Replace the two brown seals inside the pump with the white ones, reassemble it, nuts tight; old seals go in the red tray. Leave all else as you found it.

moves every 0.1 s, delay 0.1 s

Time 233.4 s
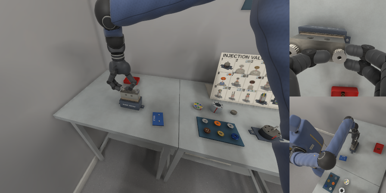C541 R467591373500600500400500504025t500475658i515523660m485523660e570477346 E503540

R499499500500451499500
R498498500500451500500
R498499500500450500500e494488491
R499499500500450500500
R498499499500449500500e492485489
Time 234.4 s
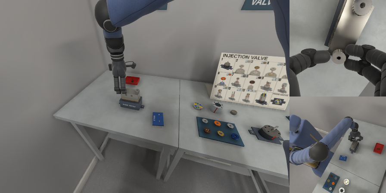C541 R466591374500600500515500401025t500475658i515523660m485523660e563462335 E503540

R498499499500449500500e488486487
R498499499500449500500
R498498498501449500500
R499499498501449500500e488487486
R500499498500449500500
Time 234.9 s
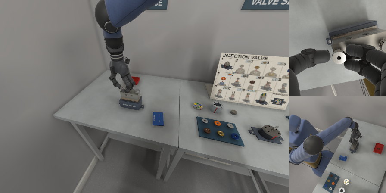C541 R466591373500600500593500462025t500475658i515523660m485523660e555452326 E503540

R499499498500448500500
R499499498500447500500e485487485
R499499498500447500500
R499498498500446500500
R500499498500446500500e483489483
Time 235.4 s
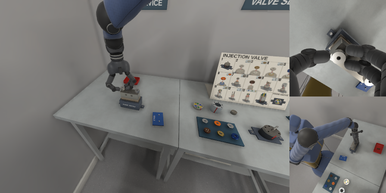C541 R466591373500600500583500555025t500475658i515523660m485523660e548445317 E503540

R500499499500447500500
R500499499500446500500
R500499499500446500500
R500499499500453500500
R500499499500473500500e489496492
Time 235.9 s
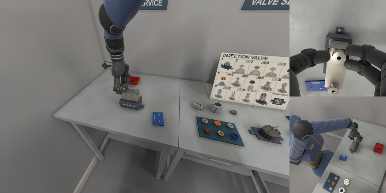C541 R466591373500600500500500600025t500475658i515523660m485523660e538439308 E503540

R500499499500491500500
R499499499
hold
Rt500506500i500495500m500495500
R499499499501503500500
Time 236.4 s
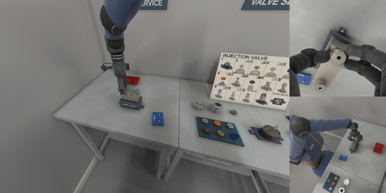C541 R466591373500600500485500599025t500475658i515523660m485523660e537439307 E503540

R499499499501506500500
R499499499500509500500t500499500i500500499m500500499
R498499499500515500500t500507496i500495497m500495497
R498499500500526500500t500516490i500487493m500488493e513508515
R498499500500536500500t500521486i500483491m500483491e524515526
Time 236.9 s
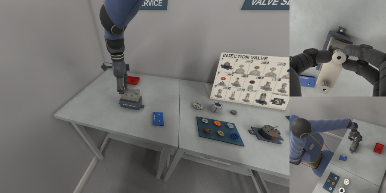C541 R466591373500600500504500600015t500480658i515518659m485518659e541440310 E503540

R498499500500544500500t500520487
R499498500500549500500t500517489i500488493m500486493
R499498500500551500500t500518491i500487495m500486494
R499498500500552500500t500516491i500488495
R499498500500552500500t500515492i500490496m500488495e514515518
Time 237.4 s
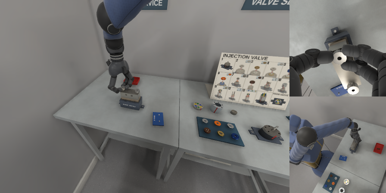C541 R466591373500600500577500563012t500482657i515516658m485517658e552448321 E503540

R500499500500552500500t500513493i500491496m500489495
R500499500500552500500t500510495i500493498m500492497
R500499500500552500500t500509495i500495498m500493497e512516517
R500499500500552500500t500508496i500496498m500494498
R500499500500552500500t500507496i500496498
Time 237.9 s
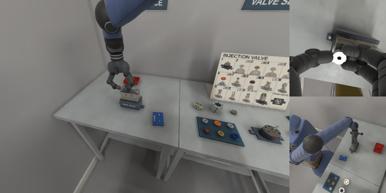C541 R466591373500600500596500473013t500481658i515516659m485517659e558456329 E503540

R500500500500551500500t500507497i500497499m500495498e511517516
R500499499500551500500
R500499499500552500500t500506497
R500500499500552500500e509517515
R500500499500551500500
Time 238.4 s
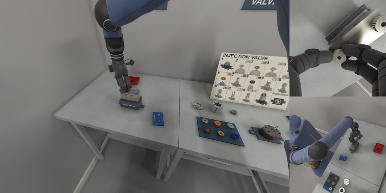C541 R466591374500600500534500406014t500481658i515517660m485517659e564464337 E503540

R500500499500551500500
R500500499500548500500e507516512
R500500498500545500500
R500499498500545500500e502506504
R500499498500547500500t500507496i500496498m500494497
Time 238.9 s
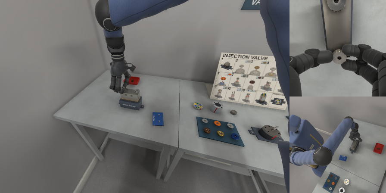C541 R466591374499600500448500414014t500481658i515517660m485518659e568471342 E503540

R499499498500549500500e503511508
R499500498500549500500
R499499498500549500500t500508496
R499499498500549500500i500495498m500493497e504516510
R499499498500550500500
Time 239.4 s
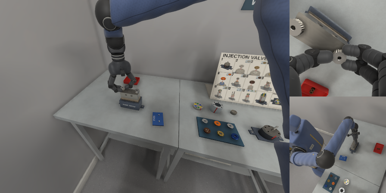C541 R467591373499600500402499478013t500481658i515517659m485517659e570476346 E503540

R499499498500550500500t500508496e502514508
R499499499500549500500
R498499499500549500500e501513508
R498499499499550500500
R498499499500550500500e501513508
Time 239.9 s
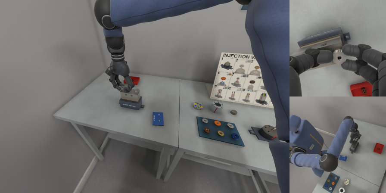C541 R466591373499600500429499570013t500481658i515517659m485517659e572485351 E503540

R499500499500540500500
R499499499500521500500
hold
hold
R499499500500498500500t500505498i500498499m500496498e498495497
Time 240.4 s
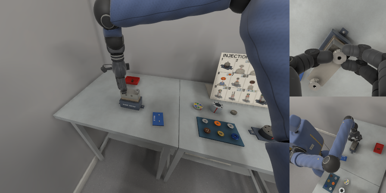C541 R466591372499600500468499595013t500481658i515517659m485517659e572487352 E503540

R500499500500495500500t500502499i500499499m500498499e497491495
R500499500500488500500t500499500i500501500m500501500e498491495
R500500500500479500500t500498500i500502500m500502500
R500499500500466500500t500497500i500503500m500503500
R500499500500455500500t500497500i500503500m500504500e497489494
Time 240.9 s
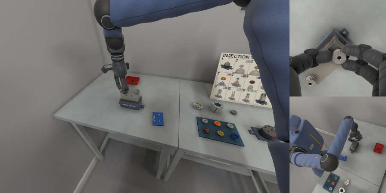C541 R466591373499600500448499585017t500479658i515519660m485519659e572483350 E503540

R499499499500450499500i500503500
R499499499500449499500
R499499500500450500500e497488492
R500499501500450500500i500501500
R499499500500450500500e496487491
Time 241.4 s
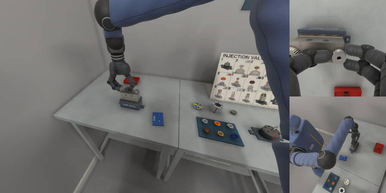C541 R467591373500600500401500511023t500476658i515522660m485522659e569475345 E503540

R498499499500450500500t500499500m500501500
R499499500500450500500m500501501e494487491
R499498500500450500500
R498498500500450500500e493486490
R498499500500450500500
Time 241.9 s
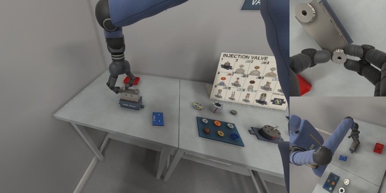C541 R467591373500600499425500434025t500475658i515523660m485523660e567469341 E503540

R498499499500450500500e491486489
R498499499501449500500
R498499499501449500500e490485487
R498499499500448500500
R498499499500448500500
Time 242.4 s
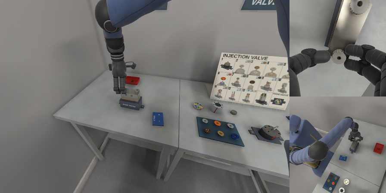C541 R466591374500600500509500400025t500475658i515523660m485523660e562461334 E503540

R498499499500448500500e488485486
R498499498500448500500
R498498498501448500500
R499499498500447500500e487486485
R500499498500447500500
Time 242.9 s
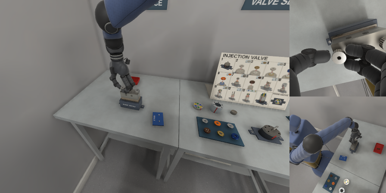C541 R465591373500600500587500451025t500475658i515523660m485523660e555452326 E503540

R499499498500448500500
R499499498500448500500e486488485
R499499498500447500500
R499499498500448500500
R500499499500448500500e484490484
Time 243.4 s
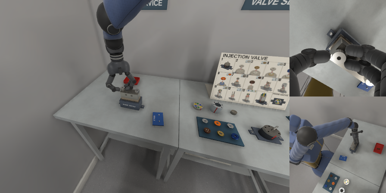C541 R466591373501600500585500553025t500475658i515523660m485523660e545444316 E503540

R501498499500447500500
R500498498500448500500
R500498499500448500500e482492485
R500500499500448500500
R499499499500461500500
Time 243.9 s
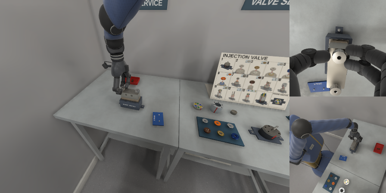C541 R466591373500600500505500600025t500475658i515523660m485523660e536438306 E503540

R499499499500482500500
hold
hold
Rt500501500m500499500
R499499499500502500500t500505500i500495500m500495500
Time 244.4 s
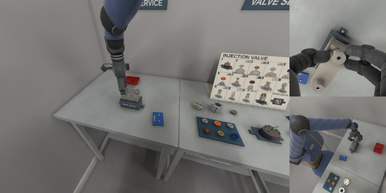C541 R466591373500600500479500598025t500475658i515523660m485523660e534438305 E503540

R499499499500504500500e508504509
R499499499501509500500m500495500e516507515
R499499499501514500500t500499500i500501500m500500499
R499499499500523500500t500507496i500494497m500493496
R498499499500533500500t500516490i500487493m500486492
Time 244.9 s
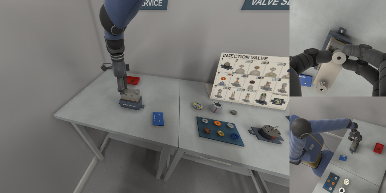C541 R466591373500600500496499600018t500479658i515519660m485519660e540440310 E503540

R498499499500543500500t500522486i500482490m500482490
R498499500500549500500t500519488i500485491m500485492
R498498500500552500500t500518490i500484493m500486494e514512518
R498498500500552500500t500516491i500486494m500488495
R498498501500552500500t500514492i500488495m500490496
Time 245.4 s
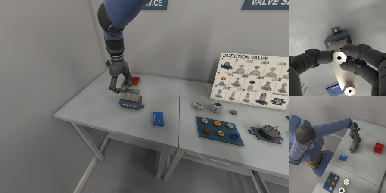C541 R466591372500600500572500570012t500481657i515517659m485515658e549446318 E503540

R499499501500552500500t500513493i500489495m500491496e513515519
R499499501500552500500t500510494i500492496m500493497
R499499501500552500500t500508496i500493497m500495498
R500500501500552500500t500506497i500495498m500496499e512517518
R500499500500552500500t500506497m500497499
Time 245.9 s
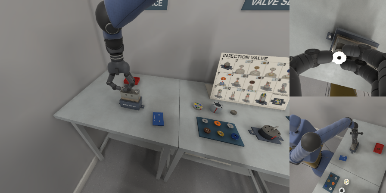C541 R466591373500600500598500482013t500481658i515517659m485516659e556453327 E503540

R500499500500553500500t500506497i500496498e511517516
R500500500500553500500
R500500500500552500500t500506497e511517516
R501500500500551500500
R501500499500551500500e510517515
